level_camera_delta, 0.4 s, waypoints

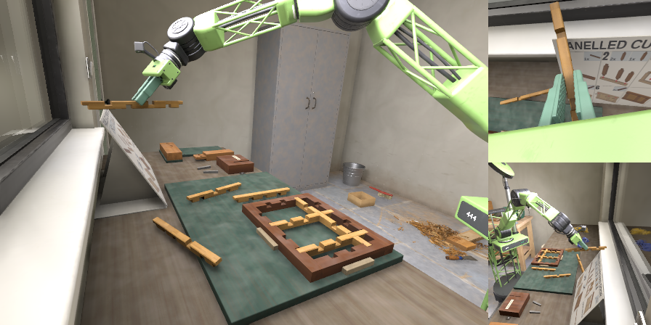R -292 62 707, -51 75 -43, -65 -1 76, 15. Base. Camera 365, 1 29 96, 100 -5 0

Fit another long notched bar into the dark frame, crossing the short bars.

R500499500500500500485 B483529473
